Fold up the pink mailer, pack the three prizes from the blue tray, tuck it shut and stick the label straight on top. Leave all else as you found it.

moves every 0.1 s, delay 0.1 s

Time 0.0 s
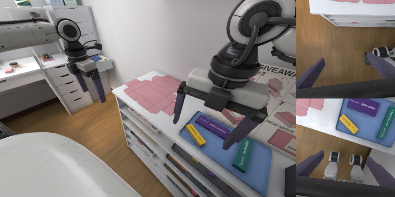C539 R540570293500600500582500442128e597516245 L440582349500600500582500442128e387517296 E535540

hold
B500500502
B500500507
B500500515
B500500523
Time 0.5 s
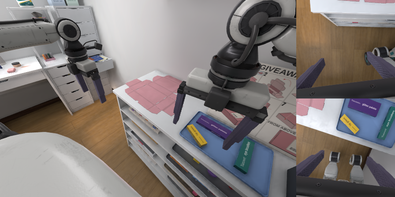C539 R540570293500600500582500442128e597516245 L440582349500600500582500442128e388517296 E535540

L499500500 B500500530
B500500537
R499500500 B500500544
L499500500 B500500550
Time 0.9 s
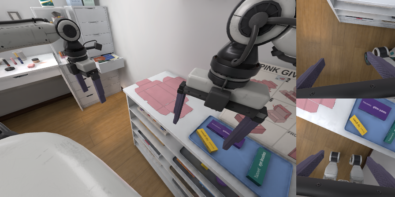C539 R540570293500600500582500442128e596516245 L439582349500600500582500442128e387517295 E535540

B500500556
B500500561
L500500499 B500500566
B500500570
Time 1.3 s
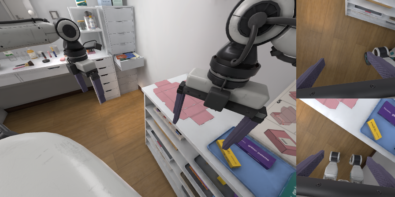C539 R540570293500600500582500442128e597516243 L439582349500600500582500442128e389517298 E535540

B500500574
L499500500 B500500577
R499500501 B500500580
B500500582
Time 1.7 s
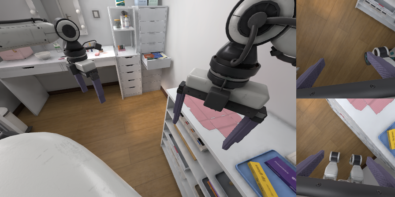C539 R540570293500600500582500442128e596516246 L439582349500600500582500442128e387517295 E535540

R500500500 B500500583
B500500583
B500500583
B500500582
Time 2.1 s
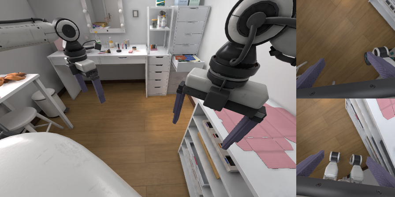C539 R540570293500600500582500442128e597516242 L439582349500600500582500442128e390517298 E535540

B500500580
B500500578
B500500576
B500500572
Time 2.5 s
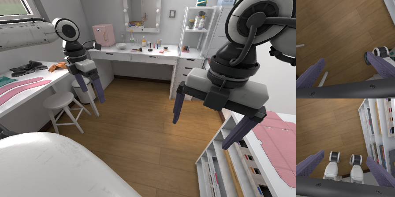C539 R540570293500600500582500442128e597516243 L439582349500600500582500442128e389517298 E535540

B500500567
B500500562
L501500500 B500500557
B500500552
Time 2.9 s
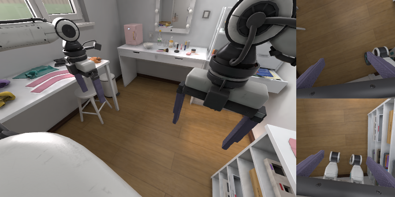C539 R540570293500600500582500442128e597516243 L439582349500600500582500442128e389517297 E535540

B500500546
B500500539
B500500532
R501500500 B500500525
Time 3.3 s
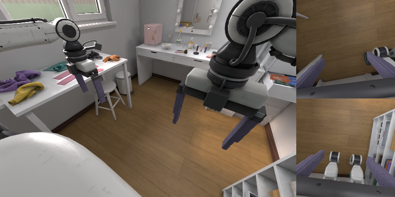C539 R540570293500600500582500442128e597516244 L439582349500600500582500442128e388517296 E535540

L501500500 B500500517
R501500499 B500500510
L501500500 B501500503
B506500500
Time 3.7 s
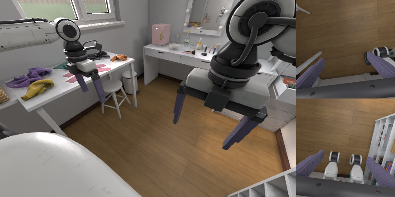C539 R540570293500600500582500442128e596516245 L440582349500600500582500442128e387517295 E535540

B514500500
B524500500
B532500500
B540500500
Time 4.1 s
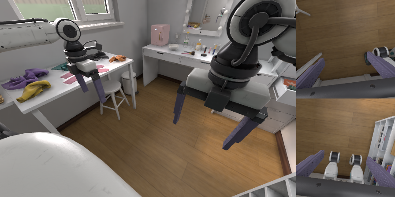C539 R540570293500600500582500442128e596516244 L440582349500600500582500442128e386517294 E535540

B546500501
B553500501
B558500500
B562500500
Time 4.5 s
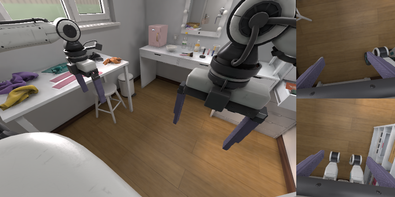C539 R540570293500600500582500442128e595516243 L440582349500600500582500442128e385517293 E535540

B565500501
B568500501
B569500500
B570500500
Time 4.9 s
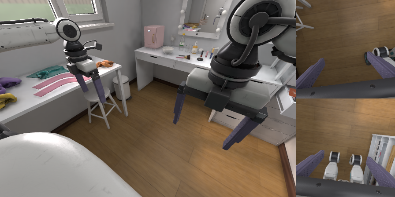C539 R540570293500600500582500442128e594516242 L440582349500600500582500442128e385517292 E535540

B569500500
B567500501
B564500501
B560500500
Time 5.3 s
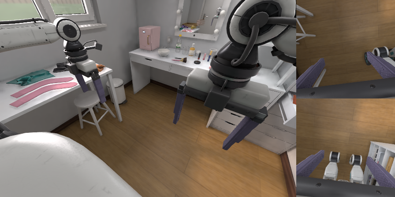C539 R540570293500600500582500442128e594516242 L440582349500600500582500442128e385517293 E535540

B554500500
B548500500
B542500501
B535500501
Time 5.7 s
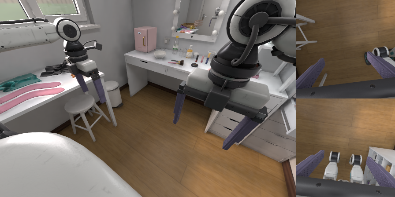C539 R540570293500600500582500442128e595516243 L440582349500600500582500442128e386517293 E535540

B528500500
B519500500
B510500500
B503500499
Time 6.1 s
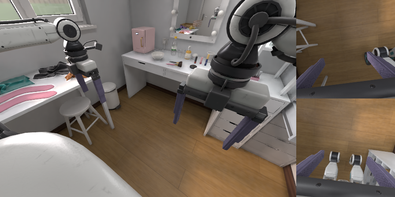C539 R540570293500600500582500442128e596516245 L439582349500600500582500442128e387517295 E535540

B500500494
B500500488
B500500481
B500500474
